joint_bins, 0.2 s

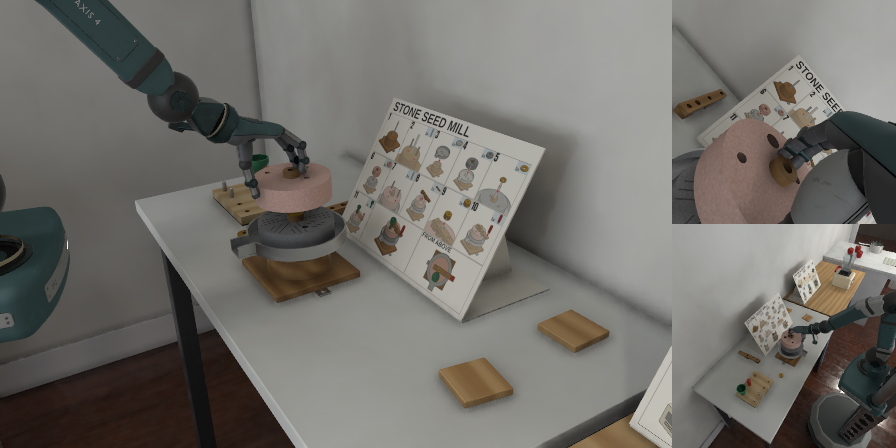R joints -16 4 138 -15 -5, 511 143 197, 27 2 -96, 90 34 26, 79, tips 15 -1 125, 24 93 127, 7 93 126. Torso joints 659. Base. Camera 365 -887 579, 21 88 -42, 97 -25 -5

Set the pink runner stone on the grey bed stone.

128 138 130 116 128 170 128 128 128 128 128 128 128 128 128 128 128 128 128
